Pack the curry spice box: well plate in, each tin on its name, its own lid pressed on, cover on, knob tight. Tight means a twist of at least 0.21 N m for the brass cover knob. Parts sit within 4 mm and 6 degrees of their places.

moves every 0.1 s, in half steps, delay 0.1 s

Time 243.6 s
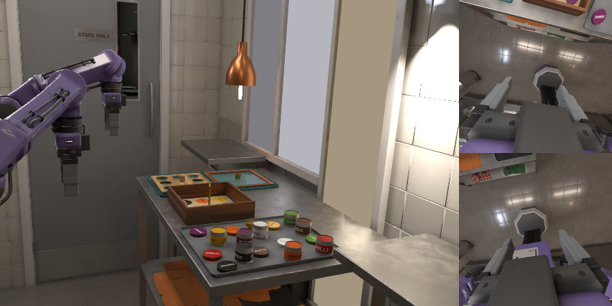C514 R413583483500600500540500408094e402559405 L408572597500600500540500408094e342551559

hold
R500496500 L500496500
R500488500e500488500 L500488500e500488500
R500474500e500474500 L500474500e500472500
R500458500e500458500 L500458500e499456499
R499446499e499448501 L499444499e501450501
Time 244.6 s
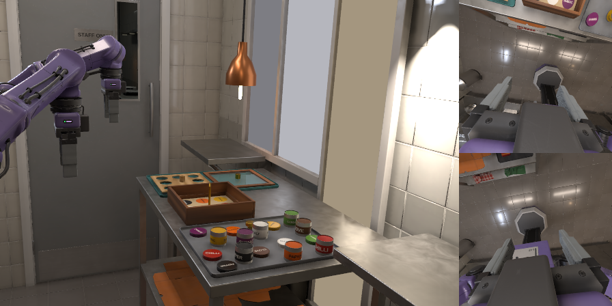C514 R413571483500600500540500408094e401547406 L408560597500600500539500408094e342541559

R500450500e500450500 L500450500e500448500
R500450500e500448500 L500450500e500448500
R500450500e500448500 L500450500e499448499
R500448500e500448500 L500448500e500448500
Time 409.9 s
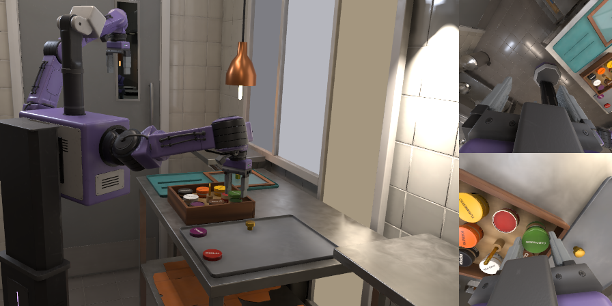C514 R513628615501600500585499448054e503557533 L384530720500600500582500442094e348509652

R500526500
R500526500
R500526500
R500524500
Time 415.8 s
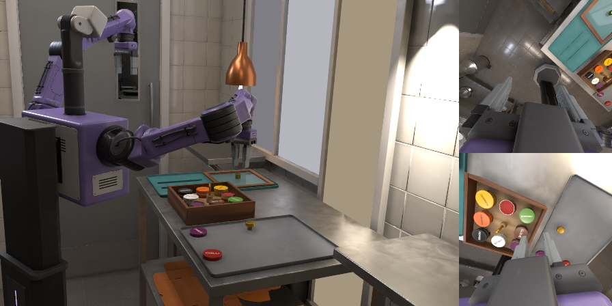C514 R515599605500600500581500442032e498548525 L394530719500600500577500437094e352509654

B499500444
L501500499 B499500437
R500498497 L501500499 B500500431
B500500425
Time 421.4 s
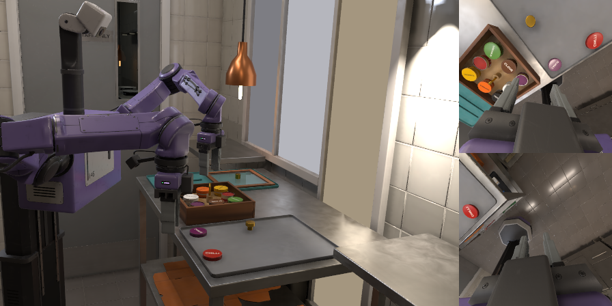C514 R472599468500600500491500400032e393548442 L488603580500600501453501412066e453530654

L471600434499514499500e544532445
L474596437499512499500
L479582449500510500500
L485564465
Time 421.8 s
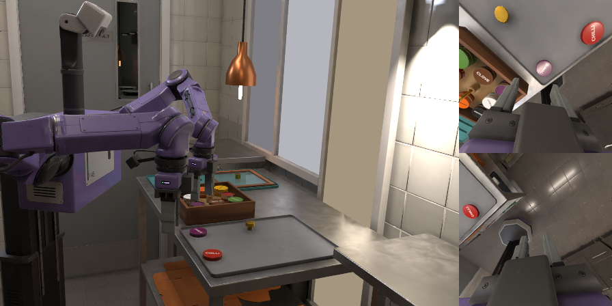C514 R473599468500600500491500400032e393548442 L483619570500600501447500415066e460535644

L493544483
L496526493
L500514500
L500508500
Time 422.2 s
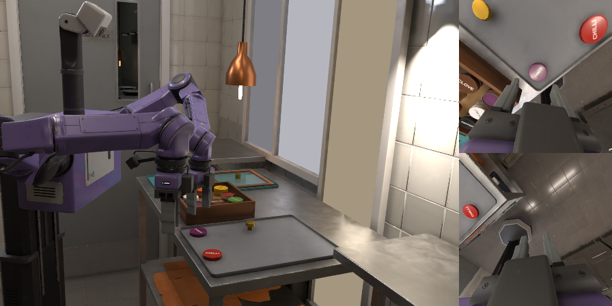C514 R473599468500600500491500400032e393548442 L482625567500600501446500416066e462536641

hold
hold
hold
L500502500
L500514500
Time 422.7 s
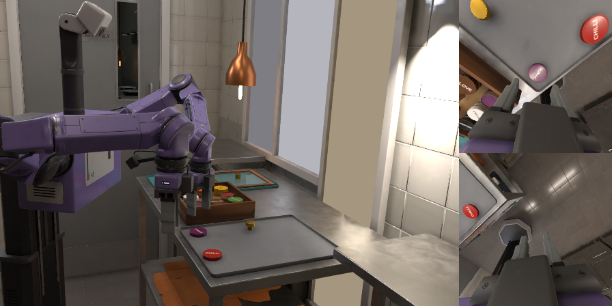C514 R473599468500600500491500400032e393548442 L482626567500600500446500416066e462537641

L500530497e512518495
L500552494
L499566490
L499570493
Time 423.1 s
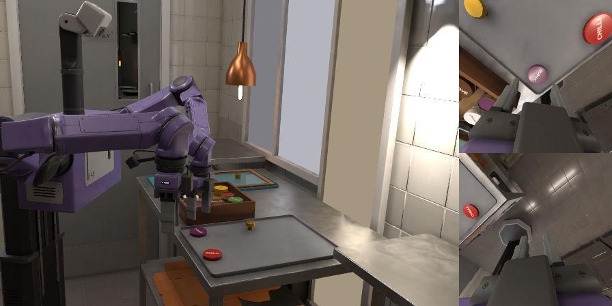C514 R472599468500600500491500400032e393548442 L482632566500600501446500416066e465540639

L500564494497500500500
L500548497e512524492
L500532500e509520498
L499516501e504512499
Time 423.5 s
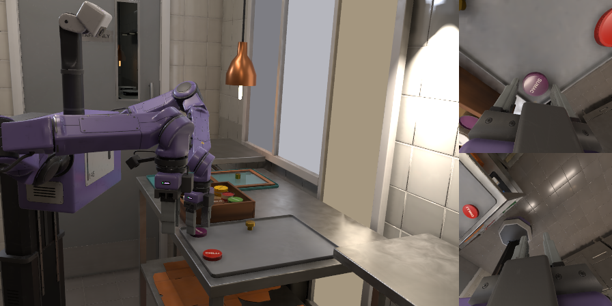C514 R473599468500600500491500400032e393548442 L482642565500600500446500416066e467544636

L500506500e503506500
hold
L500500500500500500479
hold
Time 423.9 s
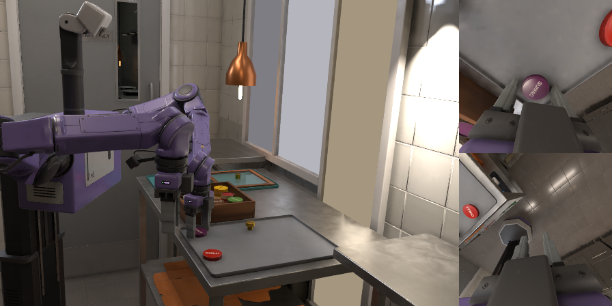C514 R473599468500600500491500400032e393548442 L482644565500600499446499416066e467546636

hold
hold
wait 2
L499484501
L500464506
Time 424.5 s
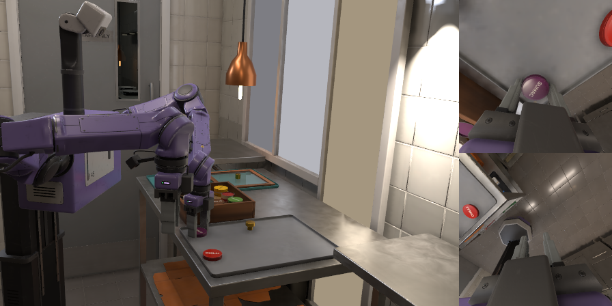C514 R472599468500600500491500400032e393548442 L482644566500600500446500416054e467546636

L497438518500498500500
L498420537500496500500e473460551
L492416563500494500500e463460576
L490424589501494499500e454466596
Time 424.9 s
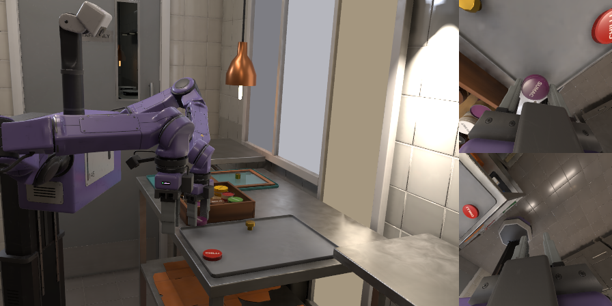C514 R473599468500600500491500400032e393548442 L482633569500600499447499415054e465541641

L489440608503494500500e448476610
L488454620503494500500e443488614
L489466617501492501500e441500611
L489478608e443510599
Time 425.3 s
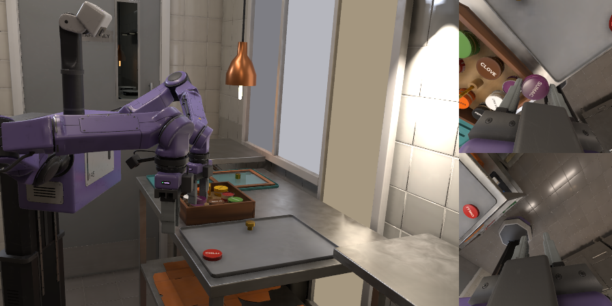C514 R473599468500600500491500400032e393548442 L480623587501600499450500413054e456536659

L492496582e457516572
L495510555503498500500e476516545
L497518527
L499516511
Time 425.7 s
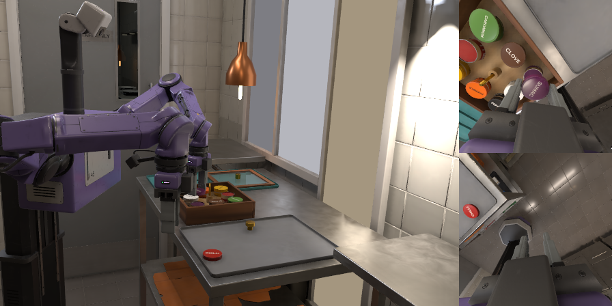C514 R472599468500600500491500400032e393548442 L479622601501600500452500412054e448539674

hold
L500506503
hold
L500502500
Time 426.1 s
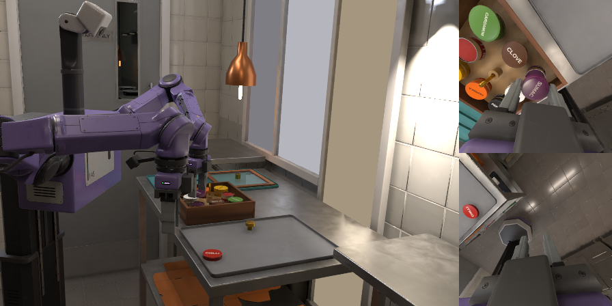C514 R472599468500600500491500400032e393548442 L479624602501600500452501412054e448539674

hold
hold
hold
hold
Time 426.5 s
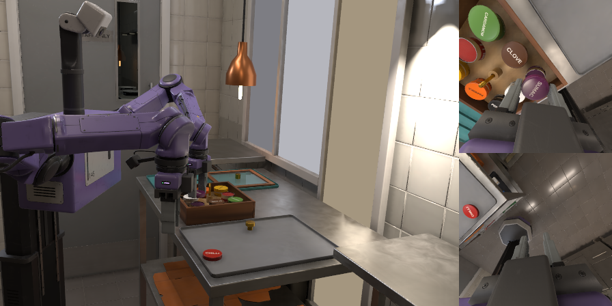C514 R473599468500600500491500400032e393548442 L479624601501600500452500412054e448539674

L499500501
hold
L500506500
L503512497
L503524497
L503530500
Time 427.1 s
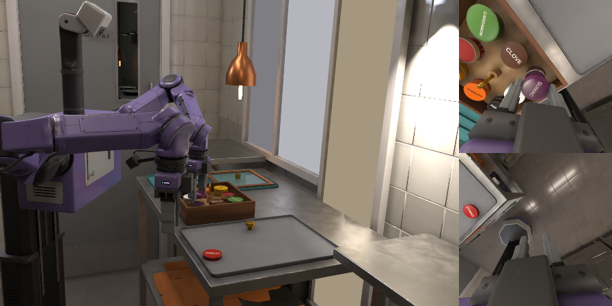C514 R472599468500600500491500400032e393548442 L479625601501600500453500412054e448539674

L501532501
L500530500
L499528501
L500526500
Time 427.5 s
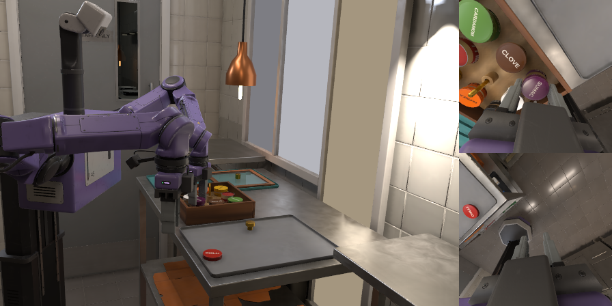C514 R473599468500600500491500400032e393548442 L479631601500600500452500412054e450541672

L500524500
L500528500e510518499
L500524500
L500528500
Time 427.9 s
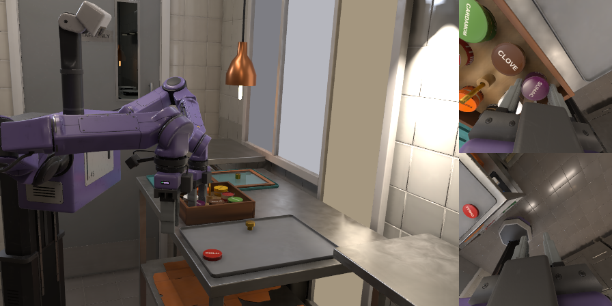C514 R472599468500600500491500400032e393548442 L479634601501600500453501412054e452542672

hold
hold
hold
hold
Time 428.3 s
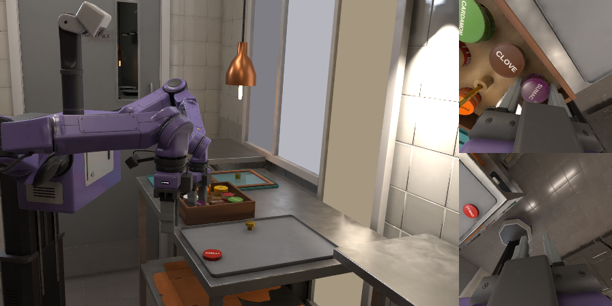C514 R472599468500600500491500400032e393548442 L479635601501600500453501412055e452543672

hold
L500506500
L500502500500500503510
L500500500500500503507
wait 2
